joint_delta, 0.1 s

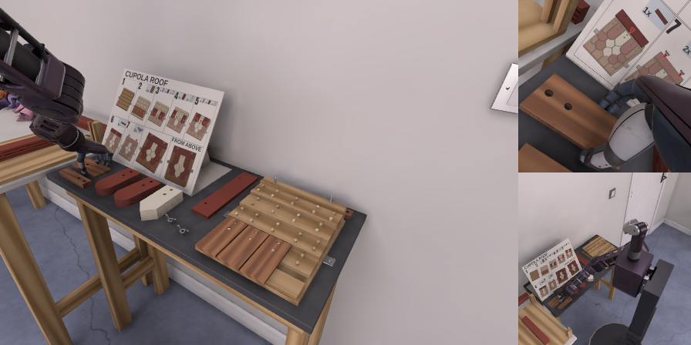R joints 49 -9 -103 48 16 -58 105, 495 124 12, 2 8 -100, 98 -18 1, 54, tips 12 6 105, 20 72 105, 6 74 105, -9 34 55, -18 33 49. Torso joints 837. Base. Camera -57 -604 475, 82 29 -50, 36 -93 6

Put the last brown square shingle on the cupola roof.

R498499501497504504497482t501512499i499493500m500494500r500500497l501500499
